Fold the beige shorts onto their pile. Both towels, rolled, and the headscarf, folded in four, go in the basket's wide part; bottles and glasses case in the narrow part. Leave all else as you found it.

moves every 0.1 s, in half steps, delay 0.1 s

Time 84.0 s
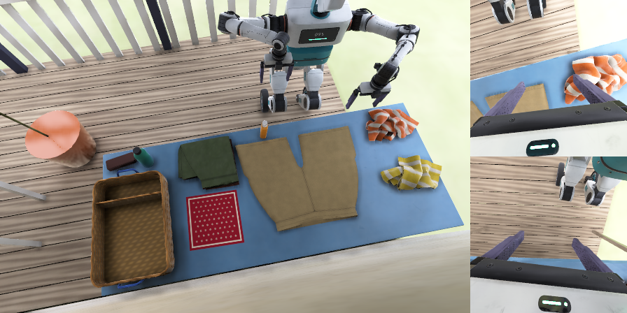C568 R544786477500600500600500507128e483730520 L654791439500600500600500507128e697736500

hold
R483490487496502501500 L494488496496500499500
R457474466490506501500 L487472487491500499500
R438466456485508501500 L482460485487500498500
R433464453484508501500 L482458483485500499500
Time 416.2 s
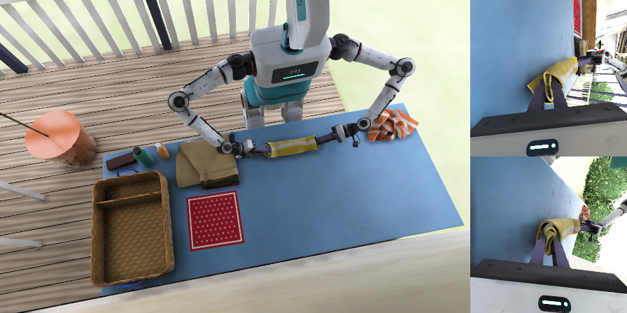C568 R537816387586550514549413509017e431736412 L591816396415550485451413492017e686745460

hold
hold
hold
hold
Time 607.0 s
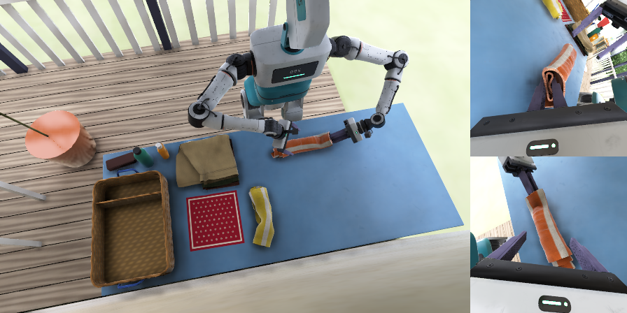C568 R567796391554583514474532409115e457725389 L609816399417553482445427539015e688753478

R500500500500500500500
hold
R502500499498498501500
R504502501492488501500
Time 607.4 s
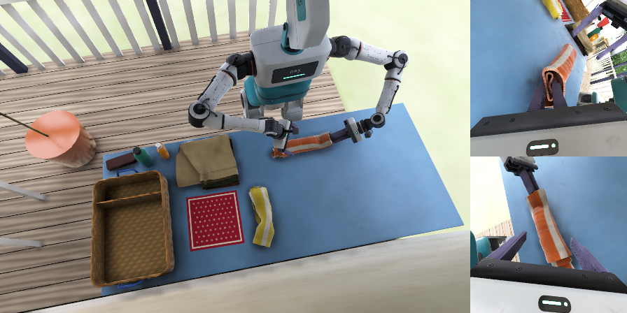C568 R567796391553583514474531408115e457725389 L609816399417553482445427539015e688753478

R507502502483476499500
R510504503478472499500
R510504503478472499500
R509504501478470499500
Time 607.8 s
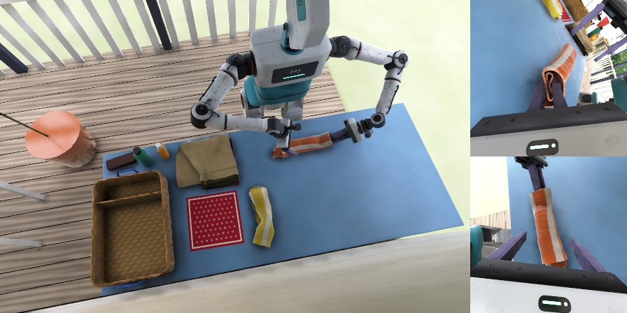C568 R569797391551585511493517402115e460725387 L609816399417553482445427539015e688753478

R509504501479470501500
R509504501479472501500
R509502501481474500500
R504502501489484499500
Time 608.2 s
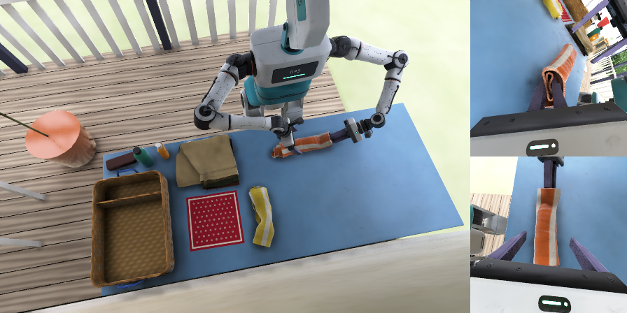C568 R571798391549587509515502401115e464724386 L609816399417553482445427539015e688753478

R502500499
R500500500
R500500500500500500500
R496500499500500500460
R473504495499500504460
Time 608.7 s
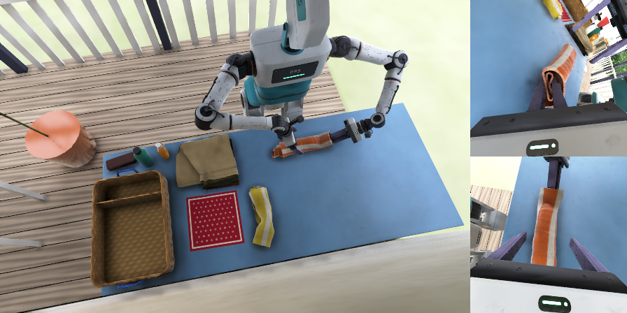C568 R571798391549587509518500402115e464725386 L609816399417553482445427539015e688753478

R447506486498500511460
R433506485498500513500
R433506485498500513460e465490521
R435508484497500516460e470488519
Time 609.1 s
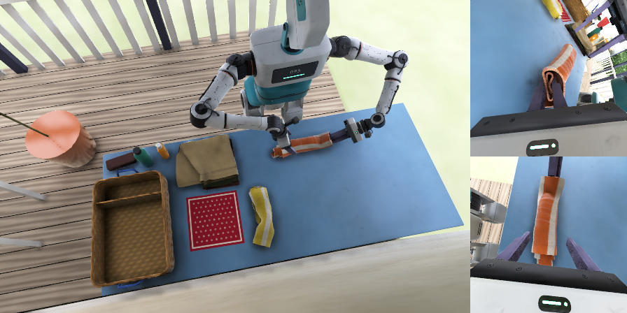C568 R559799389543590508518500402075e456724390 L609816399417553482445427539015e688753478

R435506484497500516460e475490519
R433506485499500515466e469496521
R435508484498500513500e473498520
R443520488497500516500
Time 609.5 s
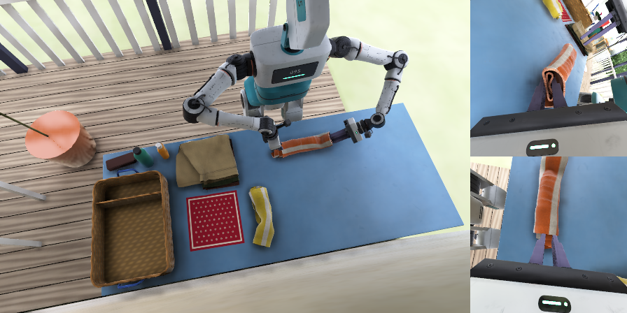C568 R545800385533594506518500402013e449722394 L609815399417553482445427539015e688753478

R452530491498500518500
R458536493498500520500 L501502502
R459536493496500518500
R475536496496500512500 L500500500
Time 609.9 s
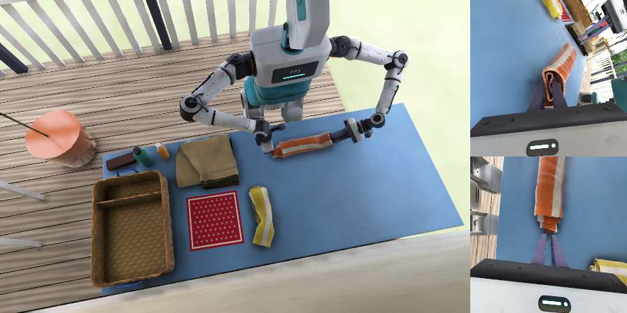C568 R534807383520598504518500402013e449723394 L609816399417553482445427539015e688753478

R491536499500500506500
R500536500499500504500
R502536499
R500536500499500503500
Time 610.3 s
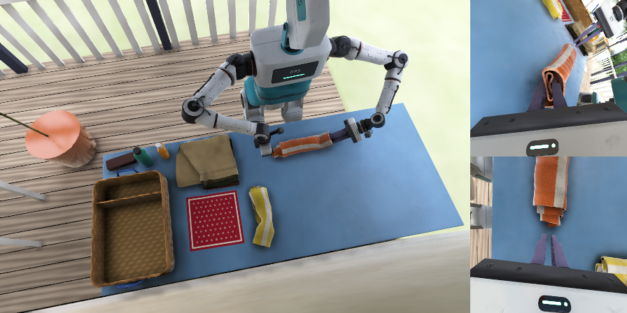C568 R532815383515599503518500402013e452726392 L609816399417553482445427539015e688753478

R500534500e516506490
R500520500e509502495
hold
R500500500500500500500
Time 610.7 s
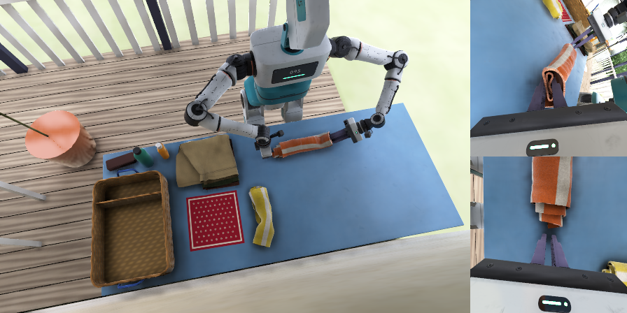C568 R532820383514599503518500402013e453727391 L609815399417553482445427539015e688753478

hold
L500502500500500500510
hold
L500500500
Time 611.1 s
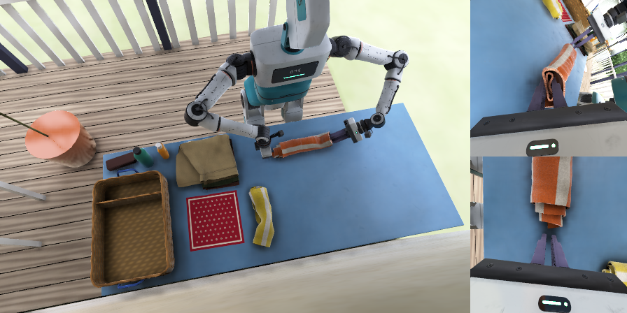C568 R532820383514599503518500402013e453727391 L609816399417553482445426539015e688753478

hold
hold
hold
hold
hold
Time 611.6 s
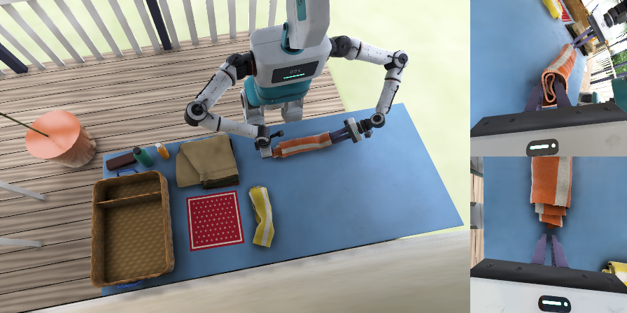C568 R532820383514599503518500402013e453727391 L609816399417553482445427539025e688753478

hold
R511500502
R523500505
R529500505
R529500505
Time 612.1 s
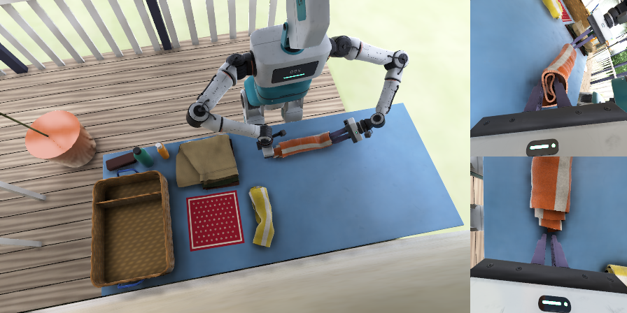C568 R536820383514599503518500402013e457727389 L609816399417553482445427539025e688753478

R527500505
R525500506
R516500503
hold
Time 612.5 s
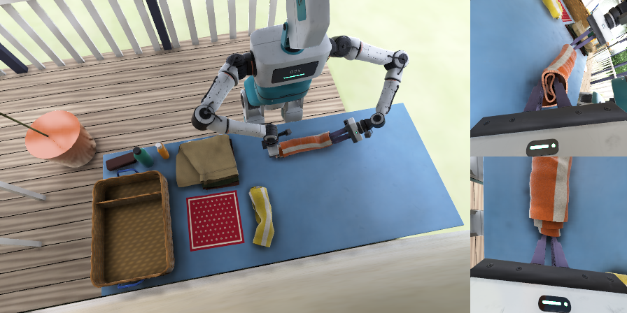C568 R541820385514599503518500402013e462727386 L609816399417553482445427539025e688753478

hold
hold
R510500503
R518500504
R523500505
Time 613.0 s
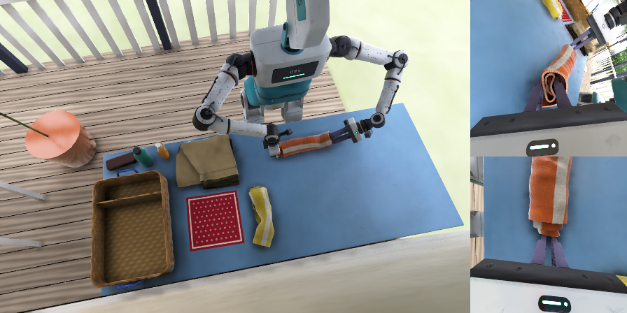C568 R543820385514599503518500402013e464728385 L609816399417553482445427539025e688753478

R523500505
R521500506
R519500506
R514500504
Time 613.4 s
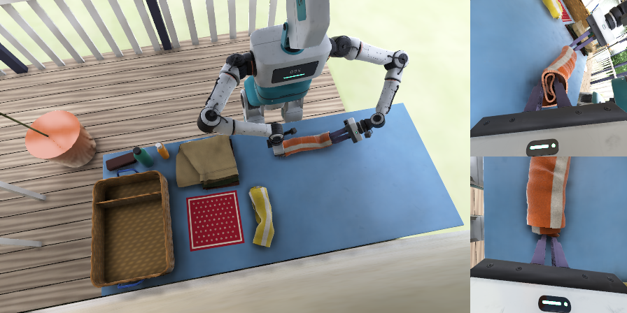C568 R548820386514599503518500402013e468728384 L609816399417553482445427539025e688753478

hold
R500500500
hold
R497498499
R484492497
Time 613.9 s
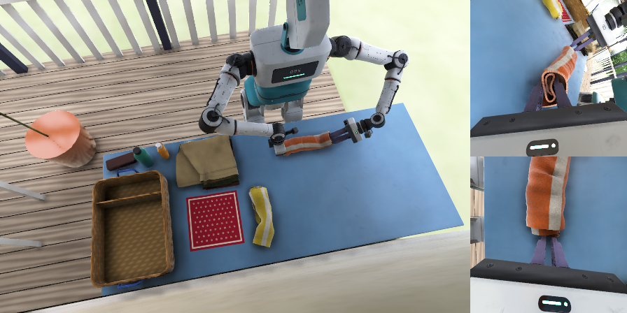C568 R549820386514599503518500402013e468728383 L609816399417553482445427539025e688753478

R471484495
R465480495e463482517
R468478494
R484470497501500497500
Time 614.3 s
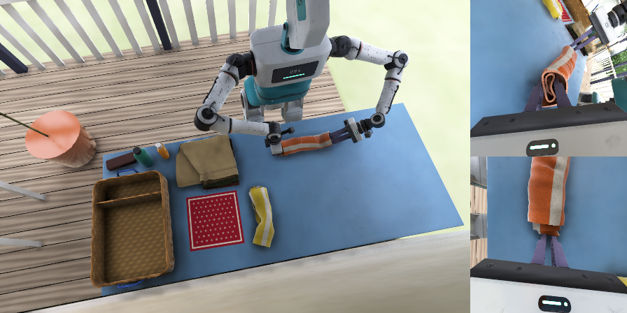C568 R542817385514599502518500402013e461725387 L609816399417553482445427540025e688753478

R501462502502500493500
R510458503501500489500
R512458504502500489500
R510458505503500490500
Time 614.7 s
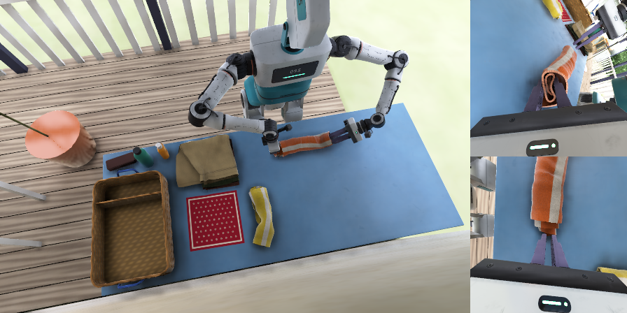C568 R542808386520598503518500402013e456723390 L609816399417553482445427539025e688753478

R510460503501500491500
R508476504
R503492501501500497500
R500500500
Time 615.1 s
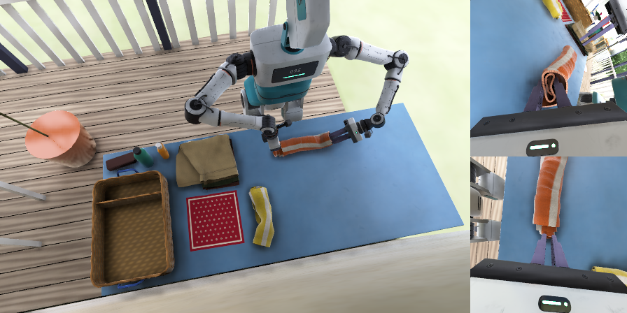C568 R544802386525597504518500402013e454722391 L609816399417553482445427539025e688753478

hold
R505500502500500500540
R535498509502500493540
R565496516502500487540
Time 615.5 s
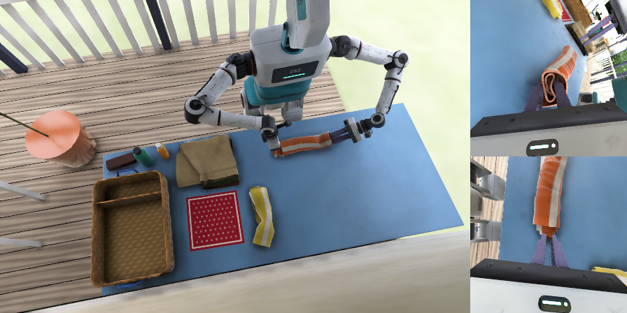C568 R545802387526596505518500402013e455722390 L609816399417553482445427539025e688753478

R578494518503500484540e539500478
R580492519502500482540e542500479
R580492519502500482540e540506480
R579492520502500482540e542508481
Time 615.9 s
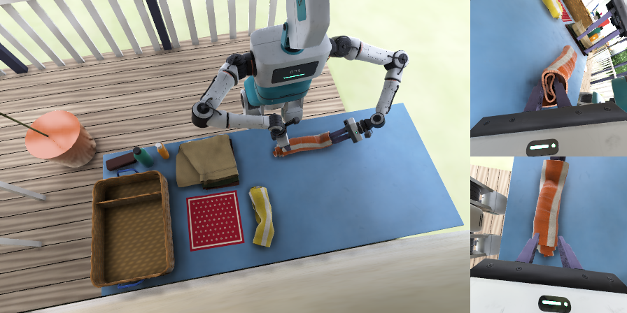C568 R563800391537592507518500402066e465723385 L609816399417553482445427539025e688753478

R579492520502500482538
R573492517502500482500
R544494510502500489500
R514498504
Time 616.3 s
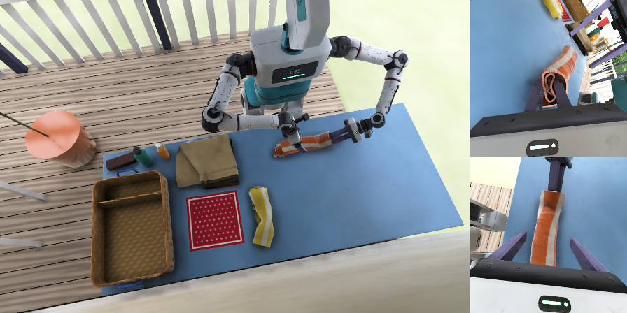C568 R579799395548587509518500402115e473725382 L609816399417553482445427539025e688753478

hold
hold
R505520502
R512542504
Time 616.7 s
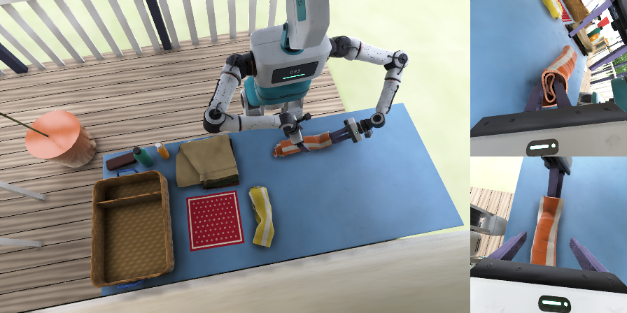C568 R579799395549587509518500402115e473726382 L609816399417553482445427539025e688753478

R515550506
R515548507
R513548508
R513548506
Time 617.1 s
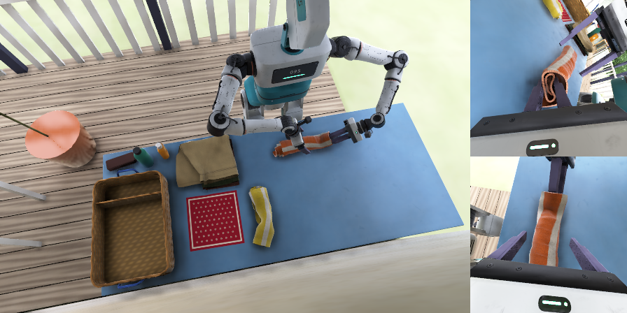C568 R583810396549587509518500402115e478732380 L609816399417553482445427539025e688753478

R515548506e524524496
R515544506e524520496
R508526504
hold
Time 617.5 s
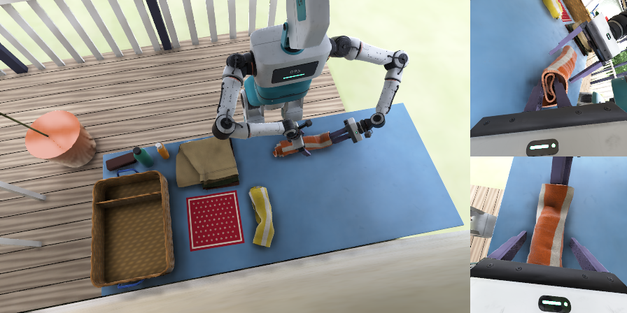C568 R586820398549587509518500402115e483737380 L609816399417553482445427540025e688753478

R499500498
hold
R500500500500500500460
R500500500500500500460
R500500500500500500460
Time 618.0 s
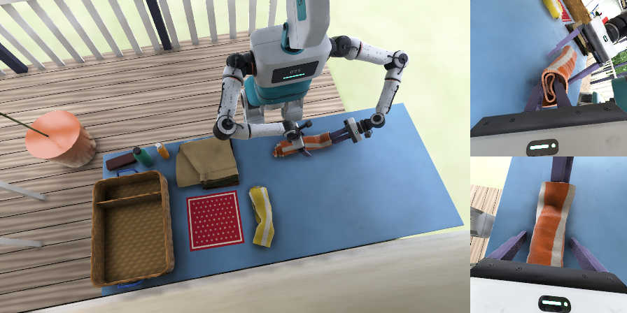C568 R586820398549587509518500402115e483737380 L609816399417553482445427539025e688753478

R500500500500500500461
hold
hold
hold
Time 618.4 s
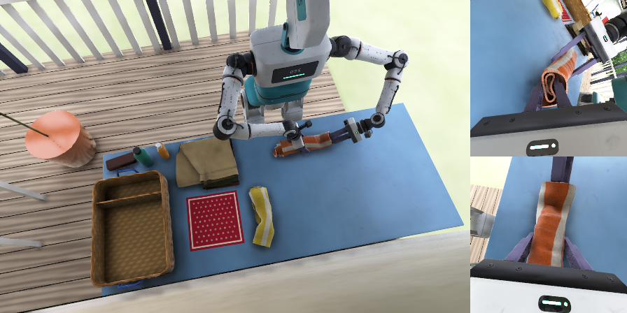C568 R586820398549587509518500402073e483737380 L609816399417553482445427539025e688753478

hold
hold
hold
R500500500500500500490
R500500500500500500490
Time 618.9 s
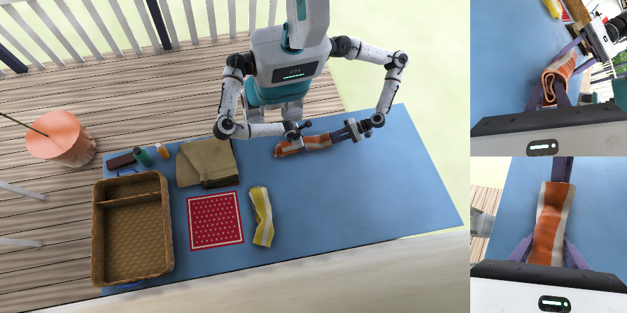C568 R586820398549587509518500402060e483737380 L609816399417553482445427539025e688753478

R500500500500500500490
R500500500500500500490
R500500500500500500490
R500500500500500500490
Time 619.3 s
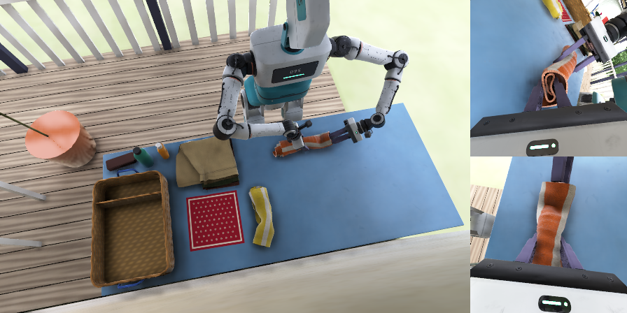C568 R586820398549587509518500402041e482737380 L609816399417553482445427539025e688753478

R500500500500500500497
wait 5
R500502500500500500490
R500502500500500500490
R500502500500500500490
